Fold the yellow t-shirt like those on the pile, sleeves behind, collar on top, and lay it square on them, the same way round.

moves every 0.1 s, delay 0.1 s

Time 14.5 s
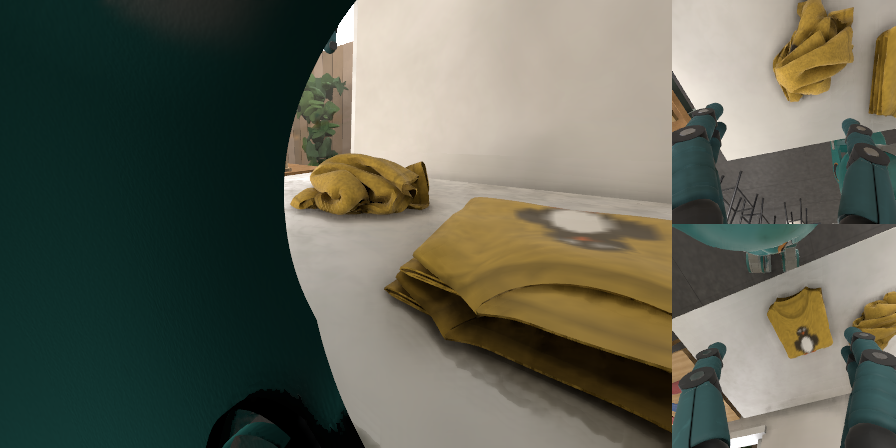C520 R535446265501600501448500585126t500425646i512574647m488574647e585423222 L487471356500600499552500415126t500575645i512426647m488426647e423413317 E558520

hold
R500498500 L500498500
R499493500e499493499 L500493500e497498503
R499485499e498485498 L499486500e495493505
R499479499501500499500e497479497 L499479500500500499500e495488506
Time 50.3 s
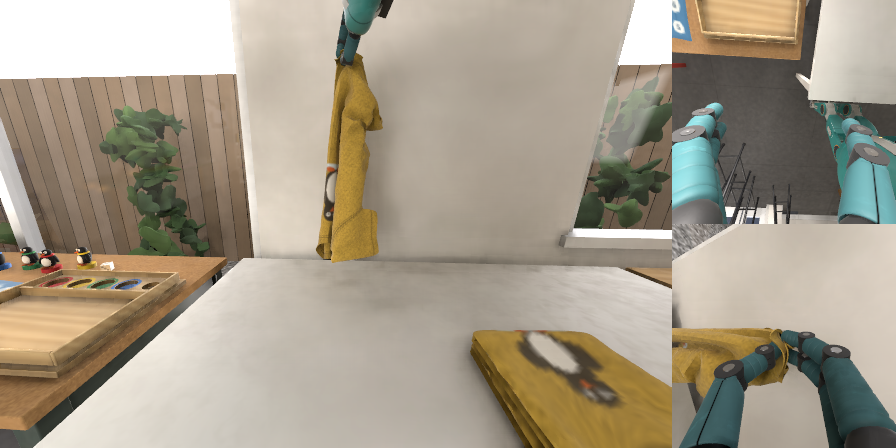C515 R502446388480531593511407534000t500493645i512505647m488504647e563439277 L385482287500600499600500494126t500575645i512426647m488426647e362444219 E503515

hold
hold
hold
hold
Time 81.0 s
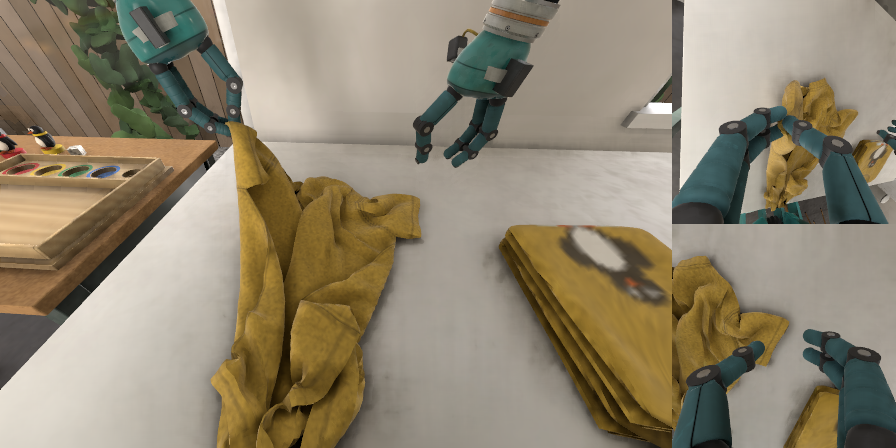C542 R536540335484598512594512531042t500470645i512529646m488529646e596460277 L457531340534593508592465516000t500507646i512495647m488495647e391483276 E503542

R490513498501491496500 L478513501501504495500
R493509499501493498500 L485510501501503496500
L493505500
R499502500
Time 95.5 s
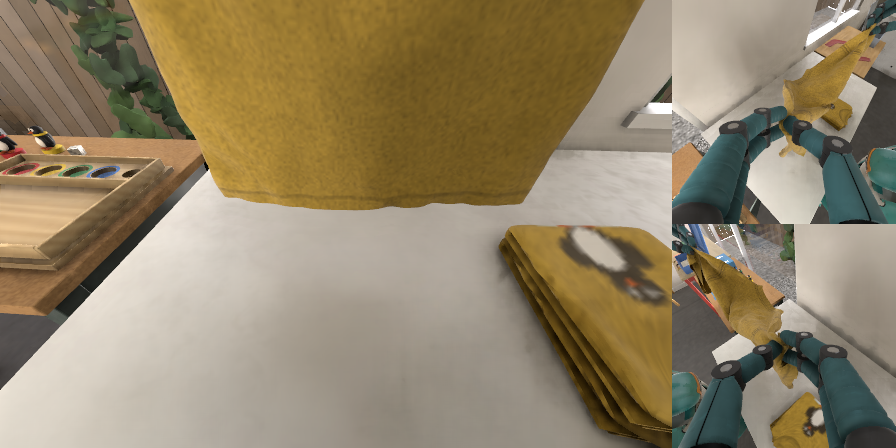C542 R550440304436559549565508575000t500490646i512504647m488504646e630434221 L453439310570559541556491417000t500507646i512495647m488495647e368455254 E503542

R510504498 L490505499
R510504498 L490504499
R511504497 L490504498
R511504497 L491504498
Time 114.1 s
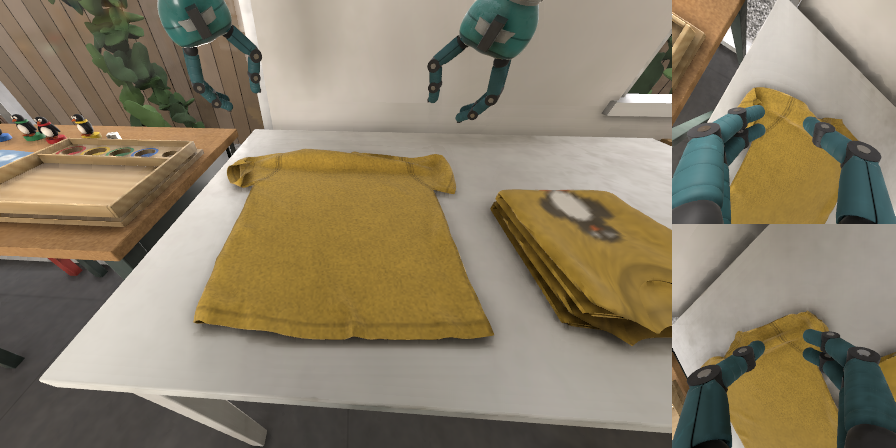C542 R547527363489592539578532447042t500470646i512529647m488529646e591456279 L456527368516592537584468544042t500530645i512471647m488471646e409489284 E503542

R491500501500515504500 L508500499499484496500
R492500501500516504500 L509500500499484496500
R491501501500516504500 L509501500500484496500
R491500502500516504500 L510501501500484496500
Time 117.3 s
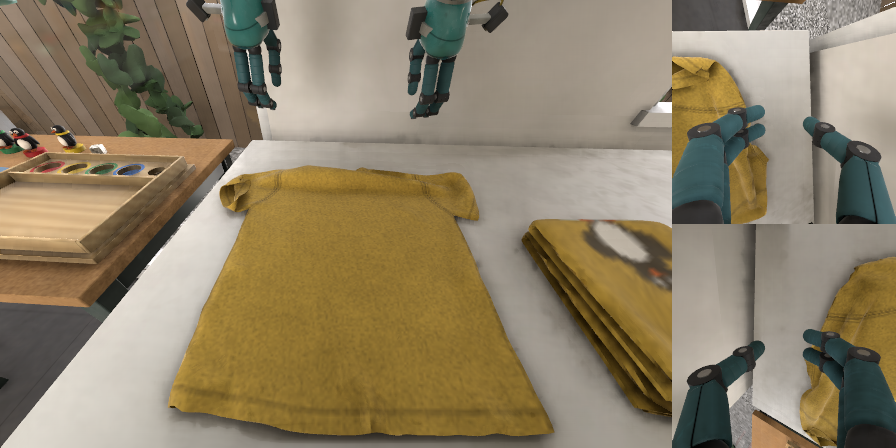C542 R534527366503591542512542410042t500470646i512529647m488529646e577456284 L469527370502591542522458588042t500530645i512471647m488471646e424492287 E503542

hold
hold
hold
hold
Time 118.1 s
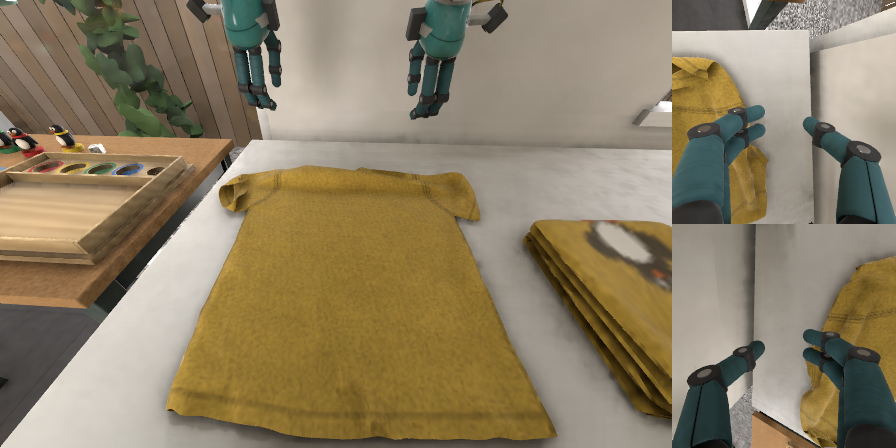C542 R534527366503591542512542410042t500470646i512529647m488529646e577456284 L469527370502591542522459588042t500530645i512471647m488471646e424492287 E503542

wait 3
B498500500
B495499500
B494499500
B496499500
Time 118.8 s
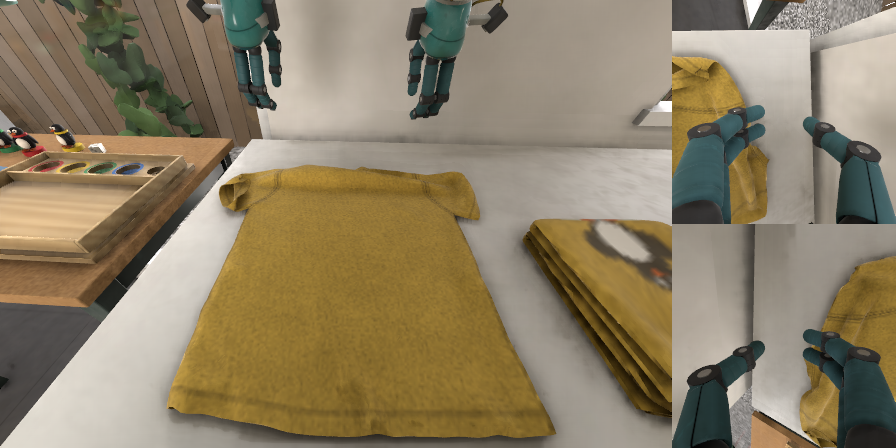C542 R534527366503591542512541410042t500470646i512529647m488529646e577456284 L469527370502591542522459588042t500530645i512471647m488471646e424492287 E503542

R500502499499500500500 L500502499499500500500 B502500500
R501507498497501500500 L499507499497499500500
R502513497494502501500 L499514497494498500500
R504517492491502501500 L499517492491498500500
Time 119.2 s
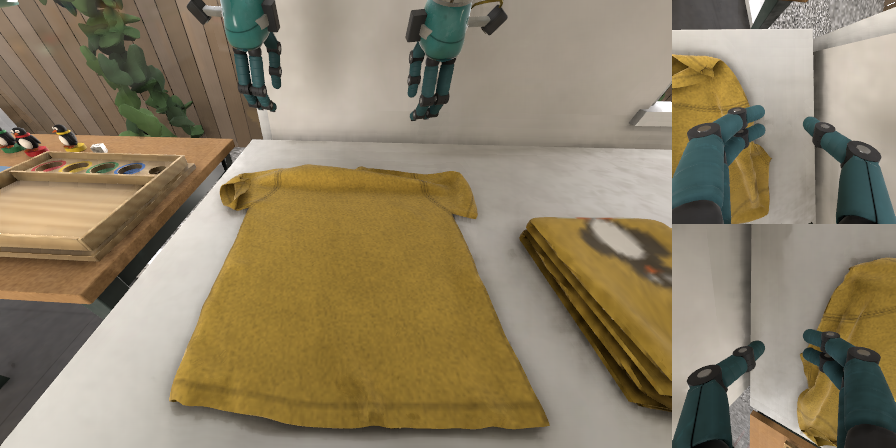C542 R534529365503592539511539408042t500470646i512529647m488529646e576458284 L469529369502592539522461590042t500530645i512471647m488471646e425492287 E503542

R505518488489502502500 L500518489489498500500
R505521488489503502500 L499521489488497499500
R505523489489503501500 L499523491489497499500
R505523490488503501500 L499522491489497500500
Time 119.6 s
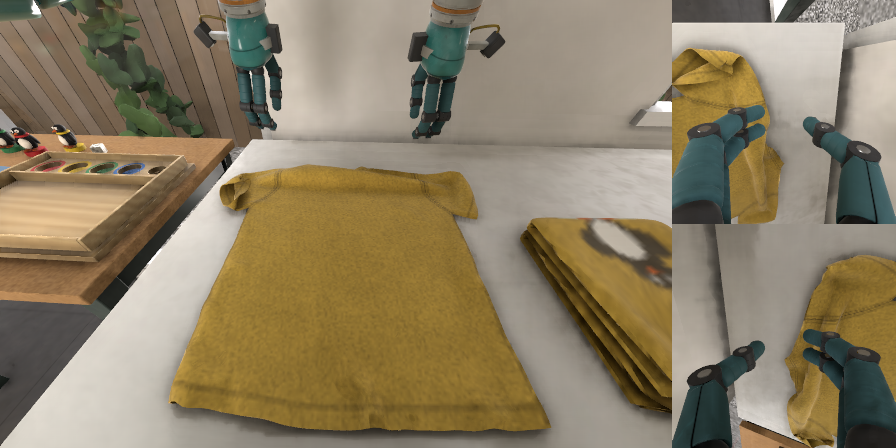C542 R536538361502597524507524403042t500470646i512529647m488529646e574464285 L468538364501597524518476595042t500530645i512471647m488471646e429493288 E503542

R504520490489502502500 L499520491489497500500
R504515492492502501500 L499515492492498500500
R503510495495501500500 L499510495495499500500
R501505497497501500500 L499505498
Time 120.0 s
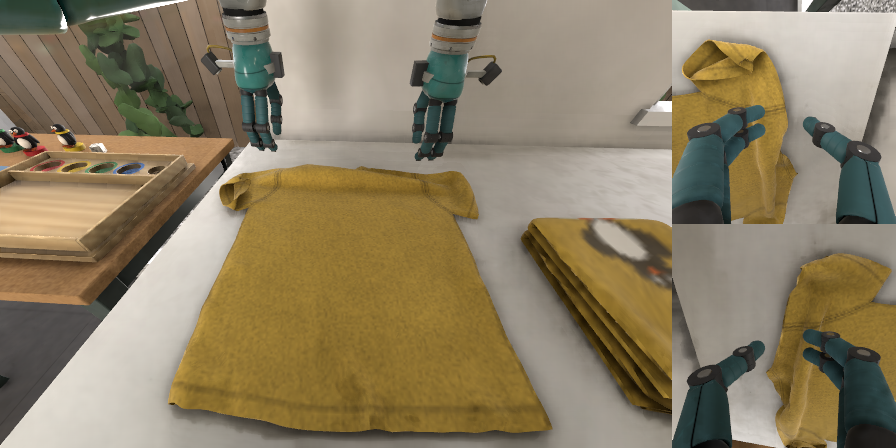C542 R538546357501599510503510401042t500470646i512529647m488529646e570469286 L468545360500599511515489598042t500530645i512471647m488471646e433492288 E503542

R500502499 L500502499499500500500
R500500500500500500500
hold
hold
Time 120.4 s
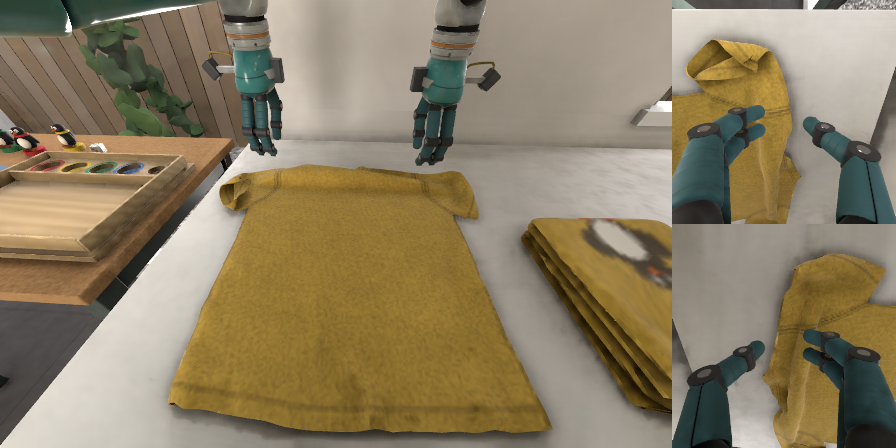C542 R538547356500600509503509400042t500470646i512529647m488529646e569470286 L468546360500600509514491599042t500530645i512471647m488471646e433492288 E503542

R500504500 L500504500499500500500
R500516498498500500500e507512506 L500516499498500500500e490506507
R500527497e516522511 L500526499e477514514
R500528498e523526514 L499528499e471520517
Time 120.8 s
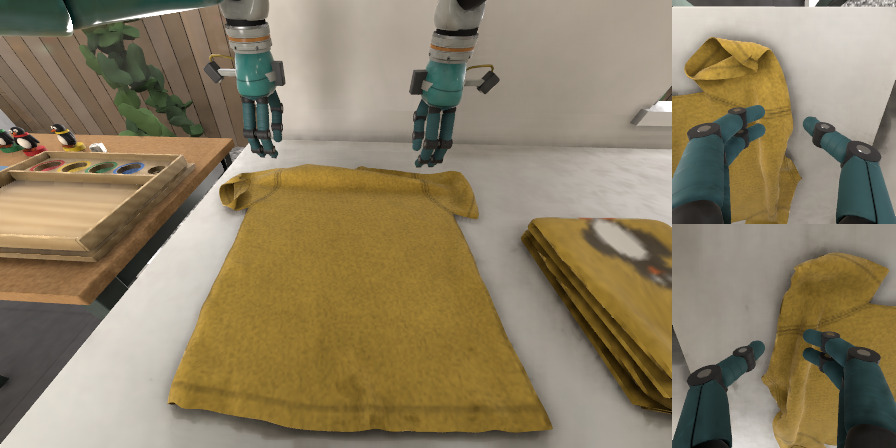C542 R538549355500600507503507400042t500470646i512529647m488529646e572473288 L468549360500600507515493599042t500530645i512471647m488471646e430493291 E503542

R499508505e523516511 L500509503e474510516
R500496504502500500500e516509506 L500497502502500500500e481497512
R500492502502500500500e508503501 L500492502502500500500e490490506
R500493502 L500492502
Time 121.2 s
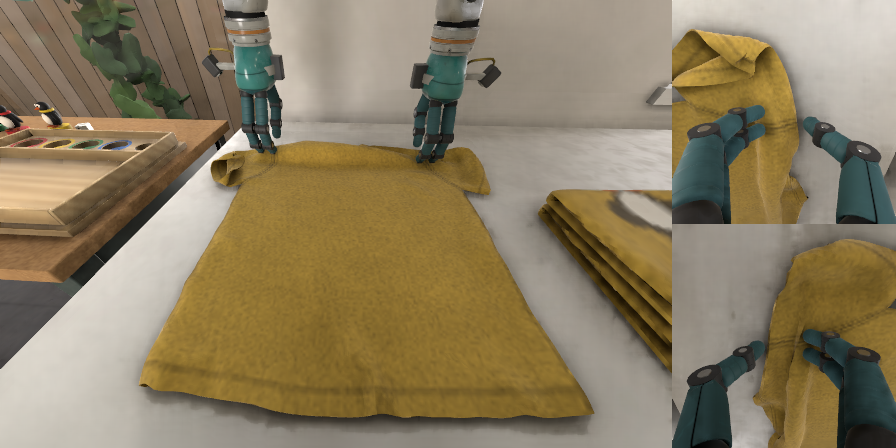C542 R538543357501600508503508400042t500470646i512529647m488529646e579467292 L468543361500600509515492599042t500530645i512471647m488471646e421483297 E503542

L500500500
hold
hold
L500501500
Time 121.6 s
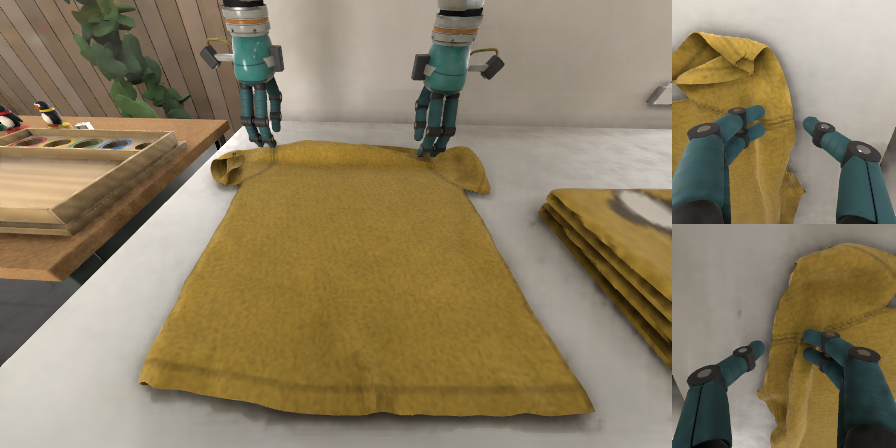C542 R538543357500600509503509400042t500470646i512529647m488529646e579468291 L468543361500600509515491599042t500530645i512471647m488471646e422483297 E503542

R500502500499500500500 L500502500499500500500
R500504501497500500500 L499504501497500500500
R500505501496500500500 L499505502496500500500
R500506502496500500500 L499506502496500500500
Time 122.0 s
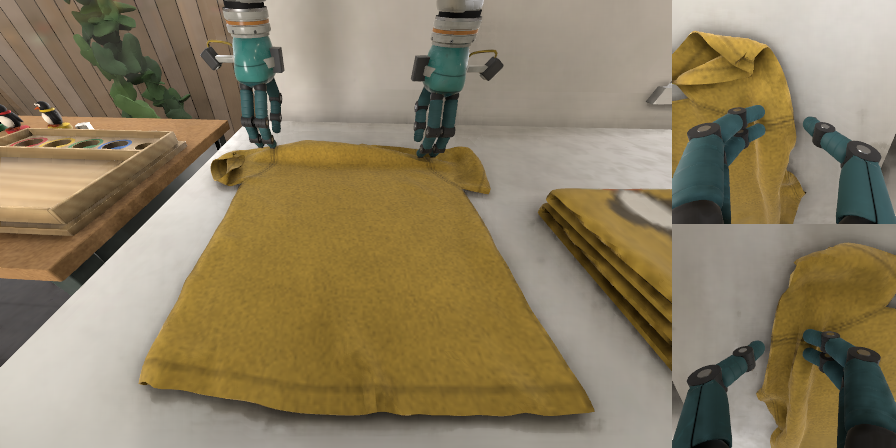C542 R538544357500600506503506400042t500470646i512529647m488529646e576469292 L468544361500600506514494599042t500530645i512471647m488471646e424483297 E503542

R500506502496500500500 L500506502496500500500
R500506501496500500500 L500505502496500500500
R500504501497500501500 L500504501497500500500
R500503501498500501500 L499504501498500500500
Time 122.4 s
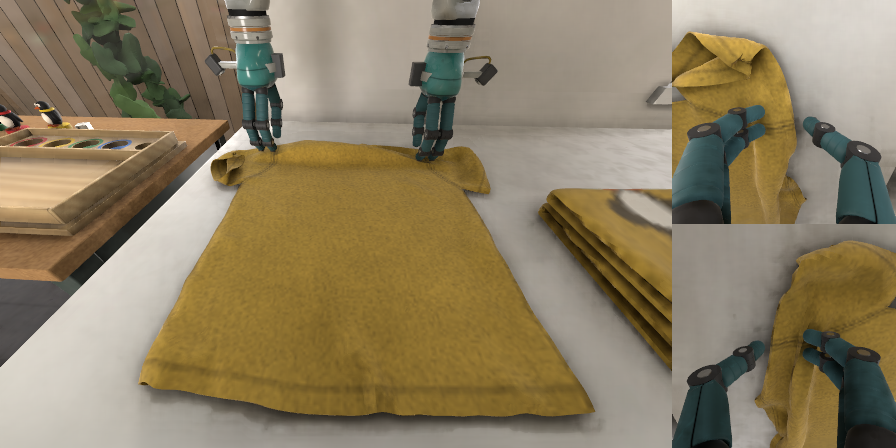C542 R538546358500600500503500400042t500470646i512529647m488529646e571471293 L468546362500600500514500599042t500530645i512471647m488471646e429482298 E503542

R500502500499500500500 L500503500498500500500
hold
L500500500
hold
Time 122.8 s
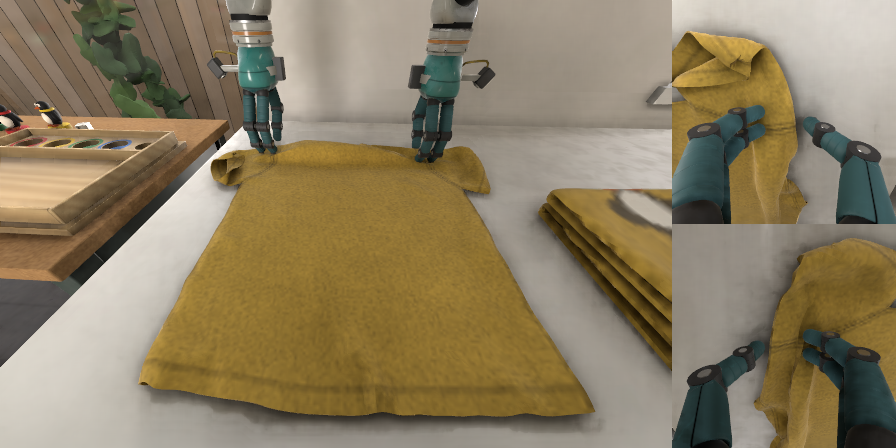C542 R538547358500600499503499400042t500470646i512529647m488529646e570472293 L467547362500600498514502599042t500530645i512471647m488471646e430482298 E503542

hold
R500501500 L500501500
R500502500 L500502500
R500503500 L500503500
R500503500 L500503500
R500503500 L500503500
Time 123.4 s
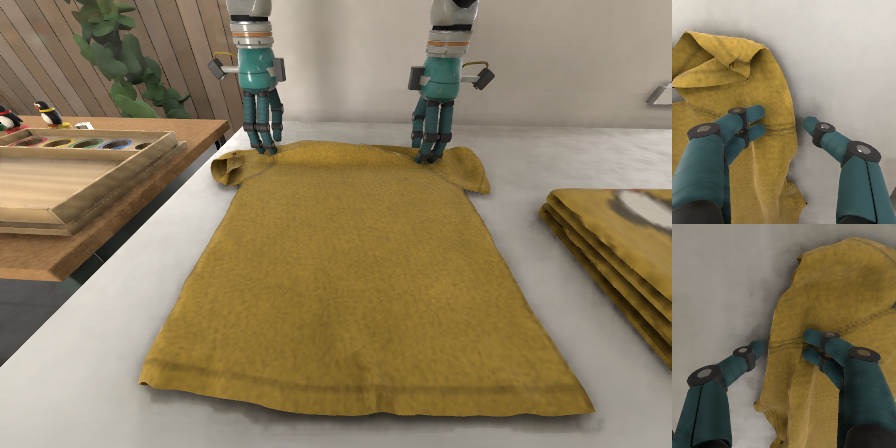C542 R538547358500600499503499400042t500470646i512529646m488529646e570472293 L467548362500600498514502599042t500530645i512471647m488471646e430482298 E503542

L500503500
R500503500 L500503500
Rt500504500i500497500m500496500 Lt500496500i500504500m500504500
Rt500505500i500496500 L500501500t500495500i500505500
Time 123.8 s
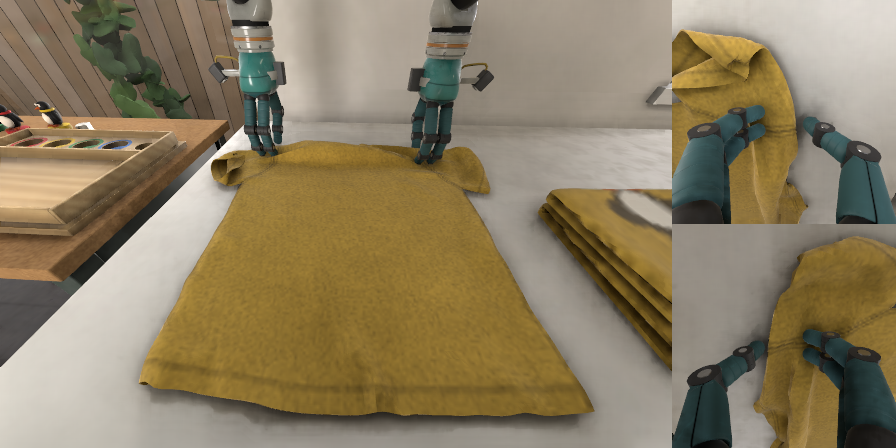C542 R538548358500600498503498400042t500470646i512529646m488529646e570472293 L467549362500600498514502599042t500530645i512471647m488471646e431483298 E503542

Rt500505500m500496500 Lm500505500
Rt500505500i500496500m500496500 Lt500495500i500505500m500504500
R500502501t500505500i500496500m500496500 Lt500495500i500505500m500504500
Rt500505500m500496500 Lt500495500i500505500m500504500
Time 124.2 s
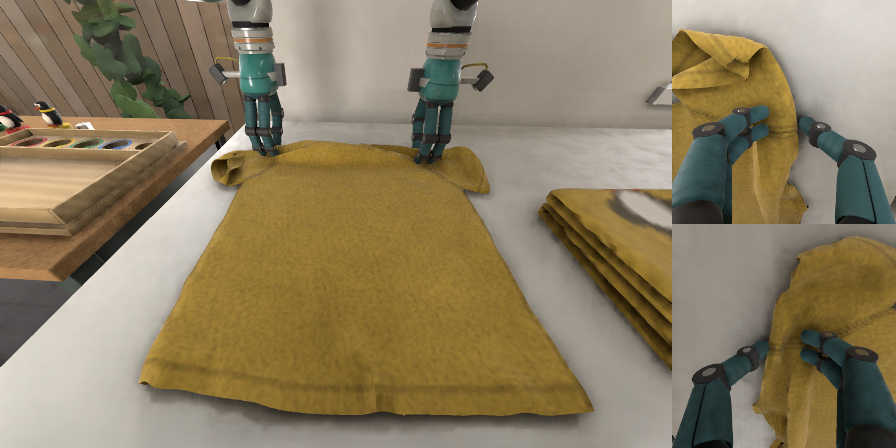C542 R538548358500600498503498400033t500476645i512526646m488525646e570472293 L467549362500600498514502599030t500524645i512477647m488476646e431483298 E503542

Rt500505500i500496501m500496501 Lt500495500i500505500m500504500
Rt500505500m500496501 Lt500495500i500505500m500504500
Rt500505500i500496500m500496500 L500501501t500495500i500505500m500504500
Rt500505500i500495500m500494500 L500502501t500495500i500505500m500504500
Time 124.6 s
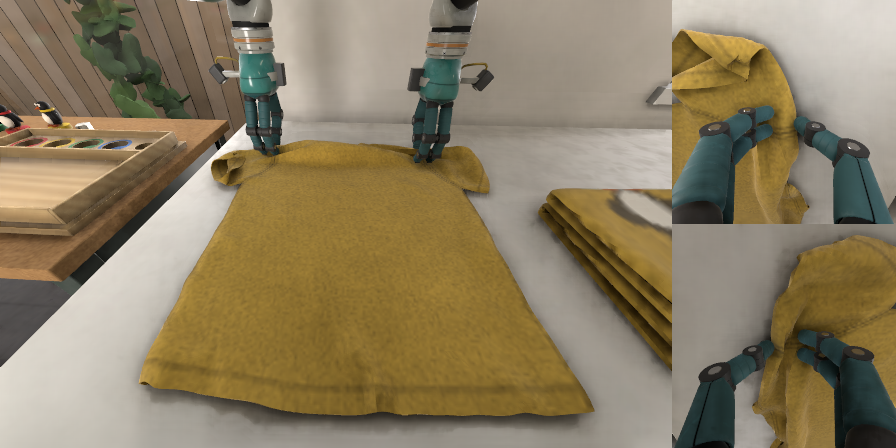C542 R538547358500600498503498400024t500481645i512523646m488522647e570472293 L467549362500600498514502599021t500519645i512482647m488480646e431483298 E503542

Rt500505500i500495500m500494500 L500503500t500495500i500505500m500504500
Rt500505500 L500503500t500495500i500505500m500504500
Rt500505500i500496500m500495500 L500503500t500495500i500505500m500504500
Rt500505500i500496500m500495500 L501502501t500495500i500505500m500504500
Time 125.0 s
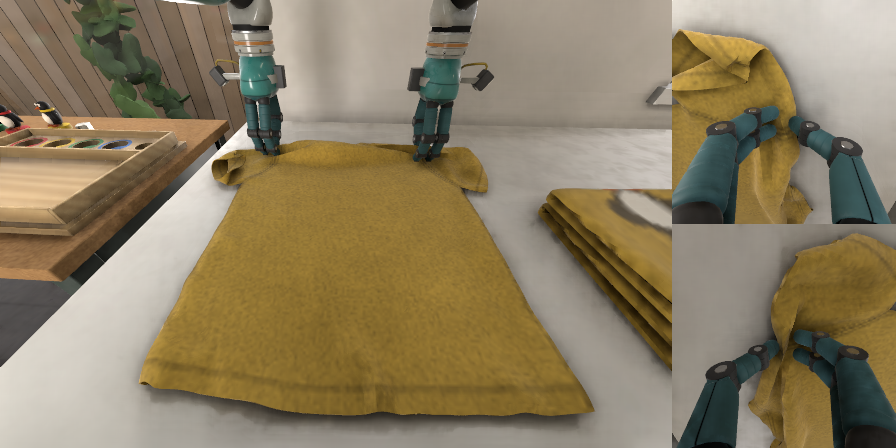C542 R538547358500600498503498400013t500488646i512518646m488516647e570472293 L467550362500600498514502599009t500512645i512488647m488485646e431483298 E503542

Rt500505500i500496500m500495500 L501503501t500495500i500505500m500504500
Rt500505500i500496501m500495500 Lt500495500i500505500m500504500
Rt500505500i500496501m500495500 L500503500t500495500i500505500m500504500
Rt500505500i500496500m500494500 Lt500495500i500505500m500504500
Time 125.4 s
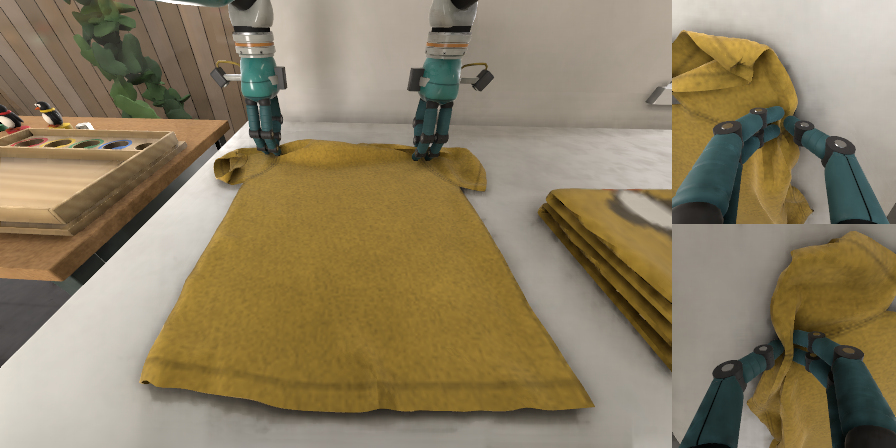C542 R538547358500600498503498400003t500493646i512514647m488512647e570472293 L468550362500600498515502599000t500507646i512493647m488489646e431483298 E503542

Rt500506500i500494500m500494500 Lt500494500i500505500m500505500
R500502501m500498499 Lt500499500i500501500m500505500
Rt500502499i500494500 Lt500499499i500501499m500506500
Rt500502498i500493499 L500503500m500507499
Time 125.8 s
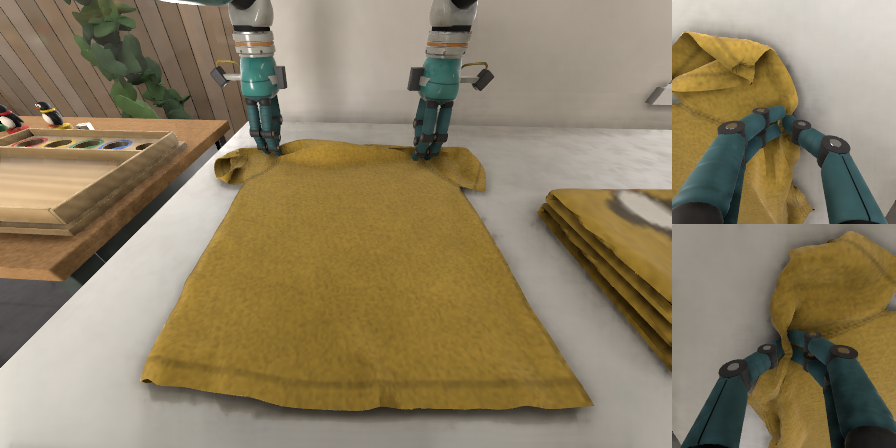C542 R538547358500600498503498400000t500494647i512511648m488512648e570472293 L468550362500600498515502599000t500507647i512493647m488492648e431483299 E503542

Rt500509496i500494498m500492498 Lt500492497i500505498m500505498
Rt500519490i500488494m500485494 Lt500482491i500512494m500511494
Rt500527484i500481490m500479490 L500502501t500474485i500519490m500518490
Rt500529482i500479489m500477489 Lt500472483i500521489m500521489
Rt500527483 L500502500m500520490
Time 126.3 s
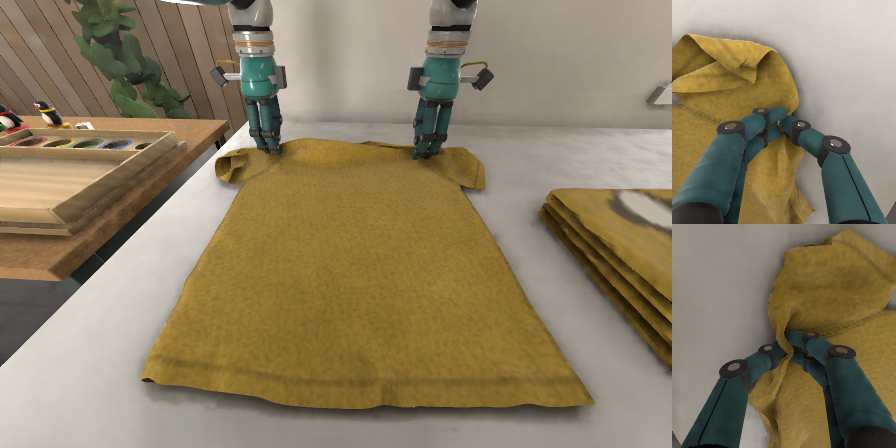C542 R538547358500600499503499400000t500496646i512509647m488510647e570472293 L468550362500600498514502599000t500505646i512496646m488493647e431483298 E503542

Ri500480490m500479490 Lt500474484
R501502500
L500503500
hold
hold
R500503500
L500503500
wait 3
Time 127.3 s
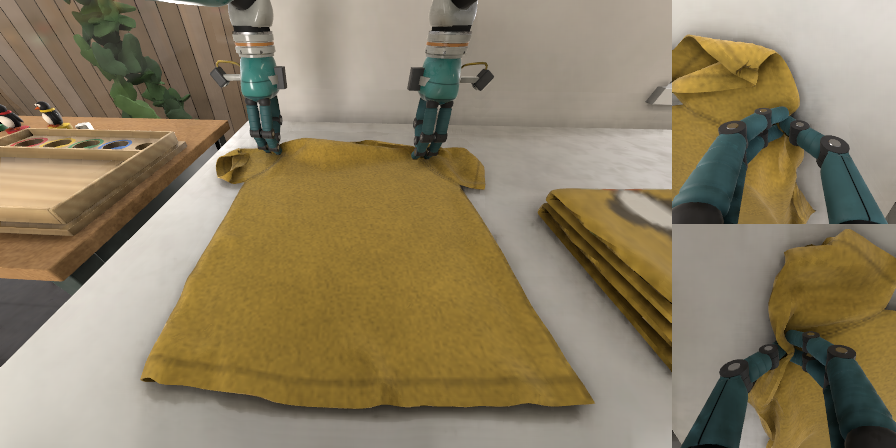C542 R538547358500600499503499400000t500497646i512509647m488510647e570472293 L468550362500600498514502599000t500503645i512497646m488493647e431483298 E503542

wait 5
R501501500 L500501500501500500500
R501499500501500500500 L500499500502500500500
R500496501502500499500 L499495501502500500500
R500494501503500499500 L499491501503500500500
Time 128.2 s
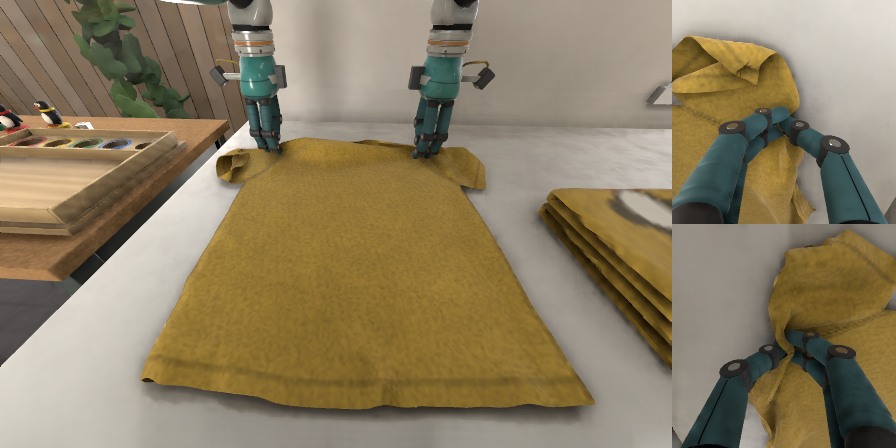C542 R538546358500600500503500400000t500497646i512509647m488509647e571471293 L467549362500600500514500599000t500503645i512497646m488493647e429483298 E503542

R500492501503500500500 L500488501503500500500
R500492501503500500500 L500490500503500500500
R500494501 L500492501
R500496501501500500500 L500495500502500500500
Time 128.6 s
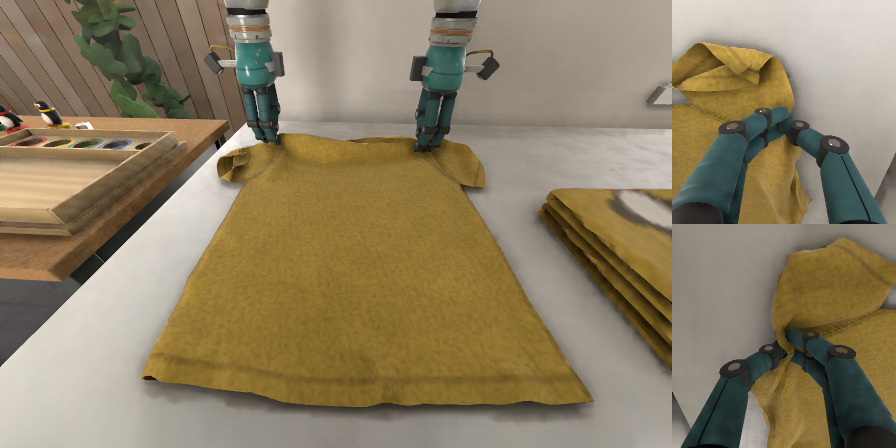C542 R538543359501600504503504400000t500497646i512509647m488509647e574469293 L467544363500600504515496599000t500503645i512497646m488493647e425482298 E503542

L500497500
hold
hold
hold
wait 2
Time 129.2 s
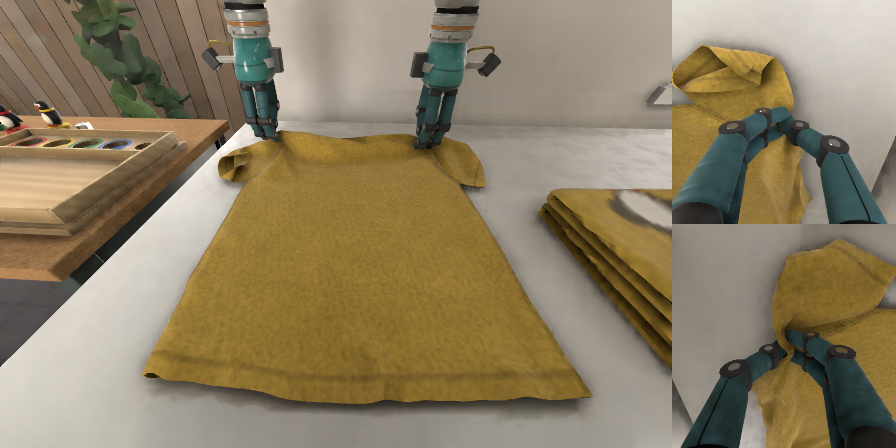C542 R538542359501600505503505400000t500497646i512509647m488509647e575469293 L467544363500600506514494599000t500503645i512497646m488493647e424482298 E503542

R500497499502500500500 L500497500501500500500
R500492499504500500500 L500492499503500500500
R500486499505500500500 L500487499505500500500
R500483498506500500500 L500485498506500499500
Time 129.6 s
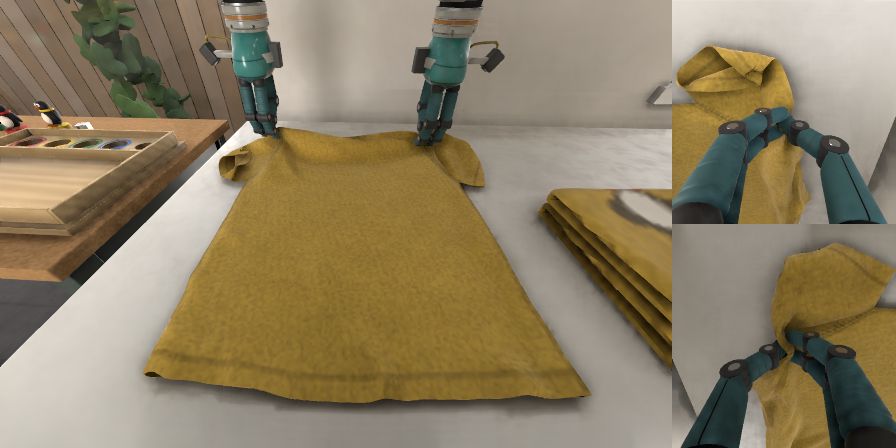C542 R538539358501600509503509400000t500497646i512509647m488509647e578466292 L467540362500600510515490598000t500503645i512497646m488493647e421481297 E503542

R500482498507499500500 L500483499506500499500
R500483498507499499500 L500483499506500500500
R500486499505500499500 L500486499505500500500
R500489500503500500500 L499490499504500499500
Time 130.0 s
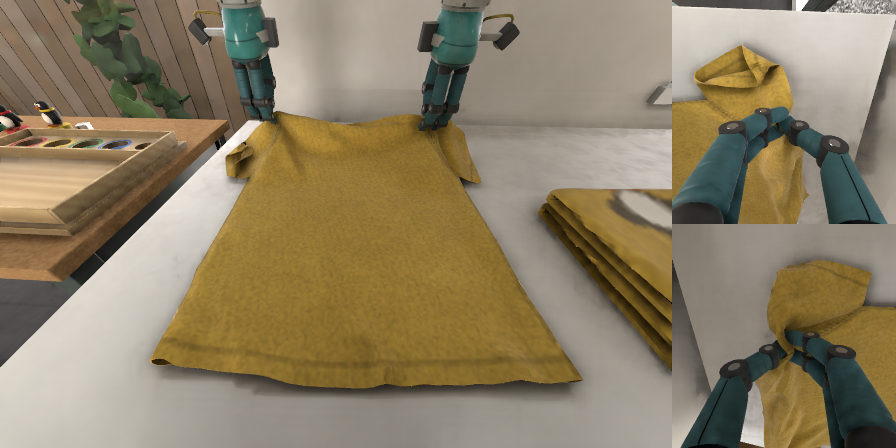C542 R538532358502598519504519402000t500497646i512509647m488509647e584461290 L467533362501598519514481597000t500503645i512497646m488493647e416479296 E503542

R500495500502500500500
L500499500
hold
R500500500
hold
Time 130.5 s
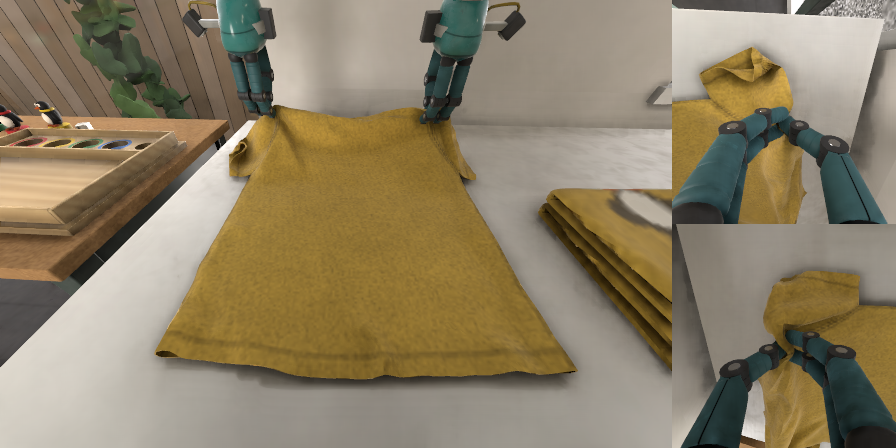C542 R538530358502598521504521402000t500497646i512509647m488509647e585460290 L467532362502598521514479597000t500503645i512497646m488493647e415479296 E503542

hold
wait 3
R500503500 L500503500
R500506500 L499506501501500501500
R501510501501500500500 L499510501
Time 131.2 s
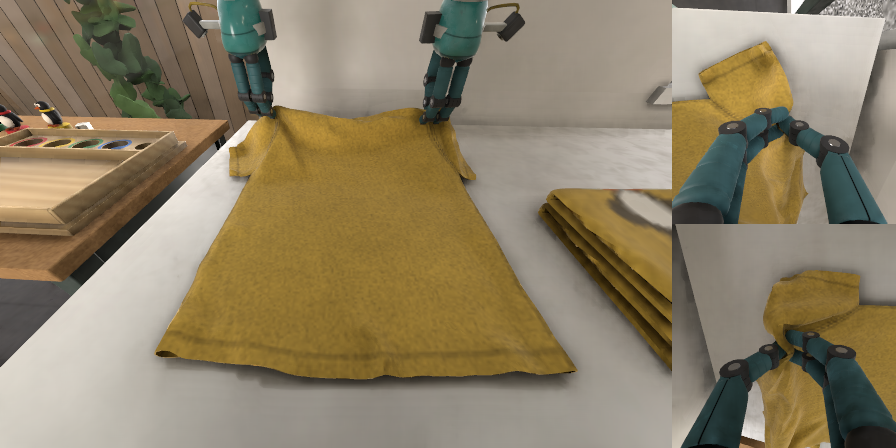C542 R538532358502598521504521402000t500497646i512509647m488509647e585461290 L467533362501598521514479597000t500503645i512497646m488493647e415480296 E503542

R501511501502500500500 L500511501502500500500
R500512500 L499512501
R500512500502500500500 L499512501502500500500
R500513500 L500513500
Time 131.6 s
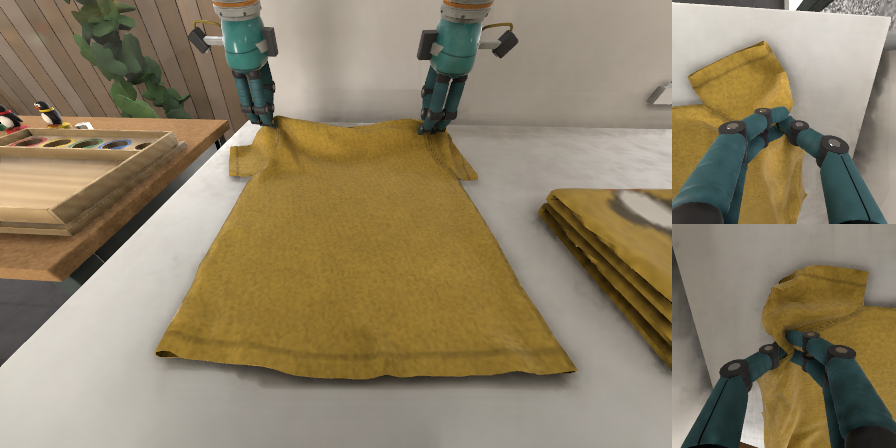C542 R538536358502597523504523403000t500497646i512509647m488509647e585464290 L467538363501597523514477596000t500503645i512497646m488493647e414482295 E503542

R500512499 L500514498
R500512499 L500513498
R500512498 L500512498
R500512497 L500512497
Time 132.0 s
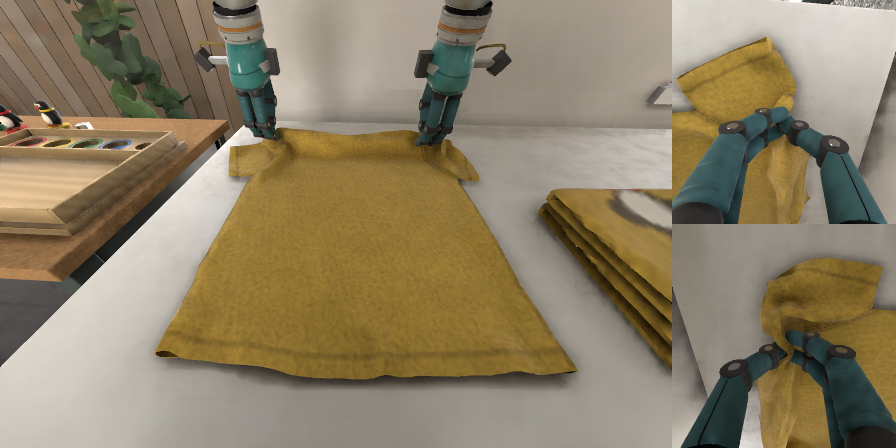C542 R538542358502597524503524403000t500497646i512509647m488509647e585466289 L467544362501597524514476596000t500503645i512497646m488493647e414485294 E503542

R500511497 L500512498
R500508503499500500500 L500508504499500500500
R500505509498500501500 L500504509498500500500
R500502512498500501500 L501501512
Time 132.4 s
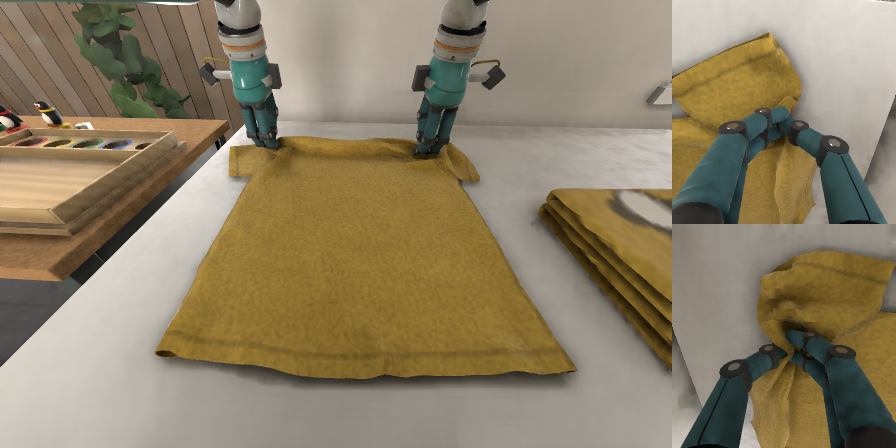C542 R538545359501597522503522403000t500497646i512509647m488509647e583469290 L467547363501597522514478596000t500503645i512497646m488493647e416486295 E503542

R501501512 L501501513499500500500
R501500510499500500500 L501500510
R501501507 L500500507
R500500504 L500500504
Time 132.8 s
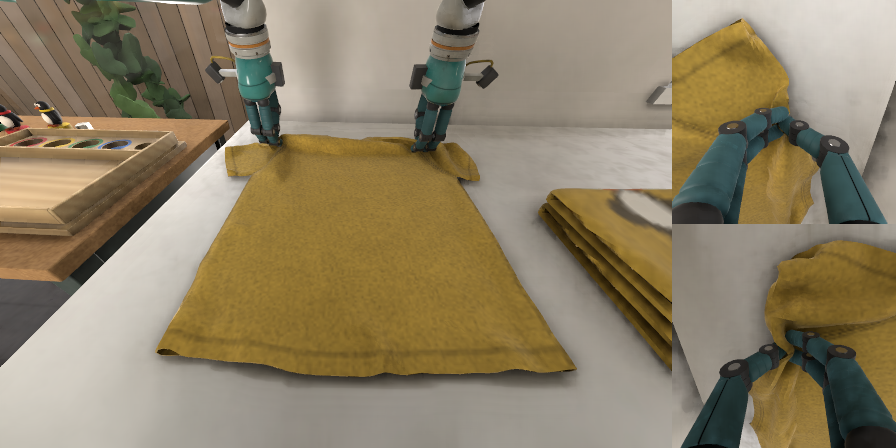C542 R539546363501598520503520402000t500497646i512509647m488509647e579470291 L467548368501598521514479597000t500503645i512497646m488493647e421485296 E503542

hold
hold
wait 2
L499500500499500500500
Rt500522486i500483492m500483492 Lt500480487i500515492m500516491
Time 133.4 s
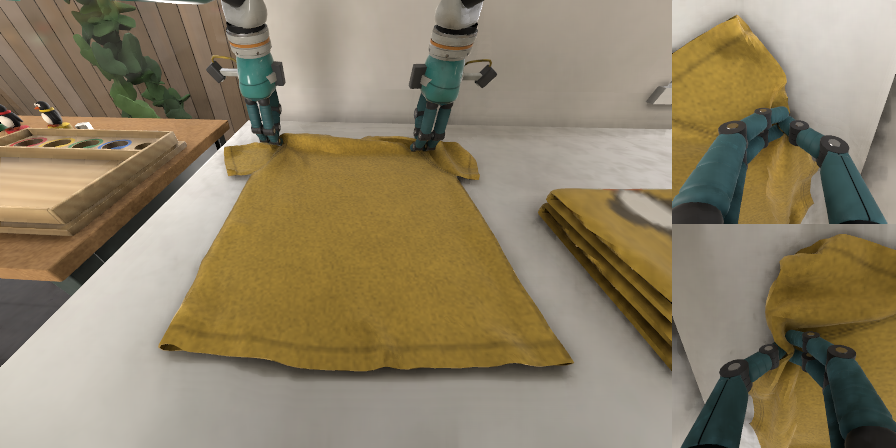C542 R539546364501598521503521402000t500497646i512509647m488509647e579470291 L467548368501598521514479597000t500503645i512497646m488493647e421485296 E503542

R500499501t500504495i500497497m500497497 Lt500498495i500499498m500502497
Rt500482499i500513499m500513499 L501499500t500518500i500482501m500485500
R500499500t500477500i500518500m500519500 Lt500524501i500480501m500479501
R500499500t500473501i500520501m500521501 L500499500t500527501i500476501m500477501
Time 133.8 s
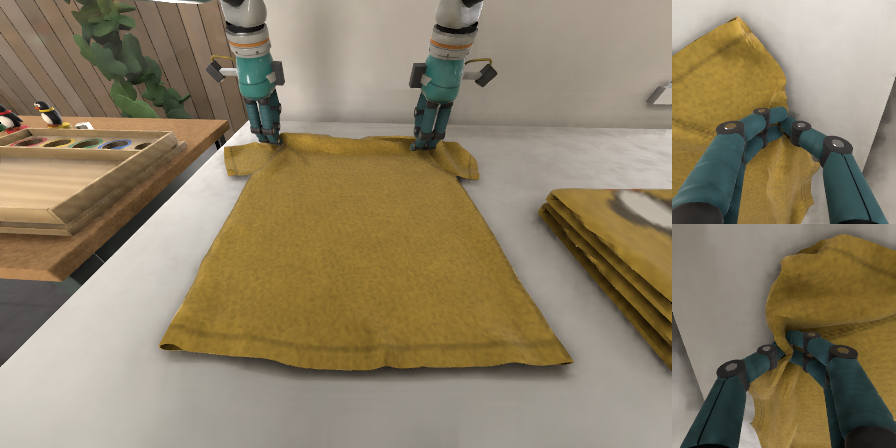C542 R539545364501598521503521402007t500490644i512514645m488513645e579470291 L467547368501598521514479597004t500510644i512490646m488488646e421485296 E503542

R500498500t500485501i500511501m500512501 L500499500t500515500i500486500m500488500
Rt500494500m500504500 L500498500t500505500i500493500m500496500
R500499500
R500499500t500501500 L500499500
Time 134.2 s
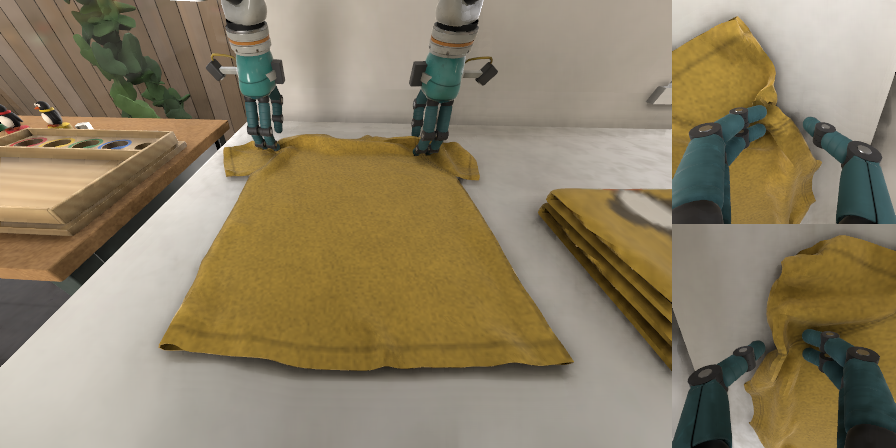C542 R539545364501598521503521402041t500470646i512528647m488529646e579470291 L467547368501598521514479597041t500530645i512472646m488472646e421484296 E503542

L500499500
R500499500
hold
hold
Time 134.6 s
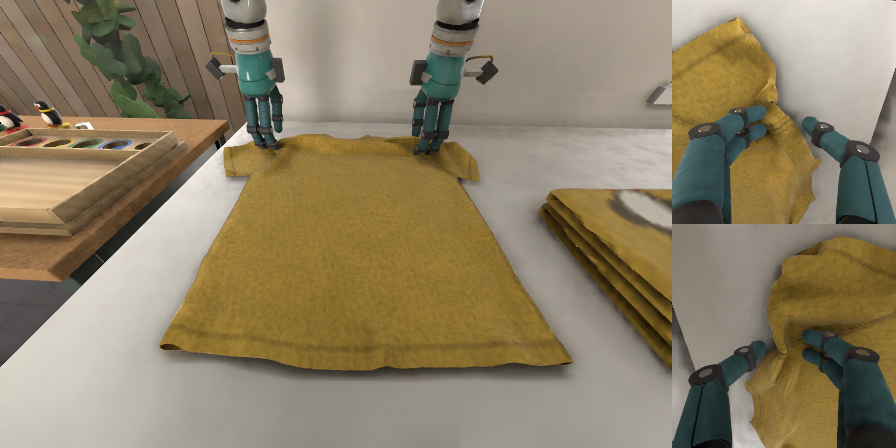C542 R539544364501598521503521402040t500471646i512528647m488528646e579469291 L467546368501598521514479597040t500529645i512472646m488472647e421484296 E503542

hold
R500495500t500499500i500501500m500501500 L499494499t500501500i500499500m500499500
R500488499 L499486499
R500480498 L499478498
R500476497499500499500 L499474496i500499500
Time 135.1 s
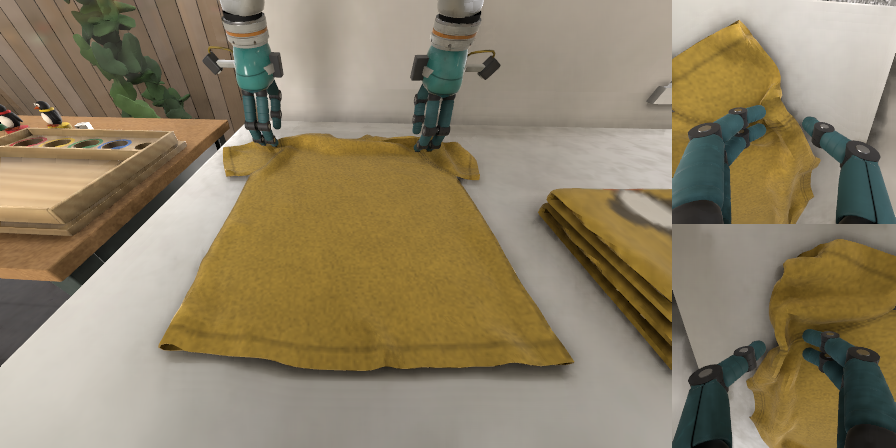C542 R539541363501598521503521402042t500470646i512529647m488529646e580467291 L467542368501598521514479597041t500530645i512472646m488472647e420482297 E503542

R500473496499496499500 L497472496501504501500
R499471495499492498500 L497473497501508502500
R499472493499489498500 L496473497501511503500
R497472491499487498500 L496474498502513504500
